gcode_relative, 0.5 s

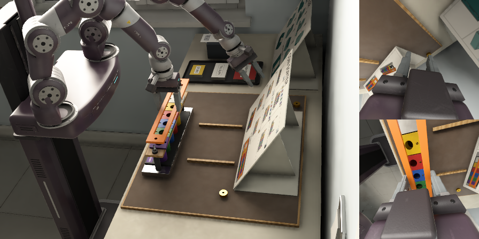R 356 7 170, 1 0 -100, 100 0 1, 57. L 612 280 110, 50 -7 -86, 73 56 38, 43. Base. Camera 804 -1191 1071, -26 75 -60, 96 24 -12

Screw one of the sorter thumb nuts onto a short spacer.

T1 G91 G1 X-7.7 Y-0.2 Z-12.2 A0.0 B0.0 C0.0 S49.2
T2 G91 G1 X108.2 Y-11.6 Z-36.3 A-30.4 B-3.3 C20.6 S43.0
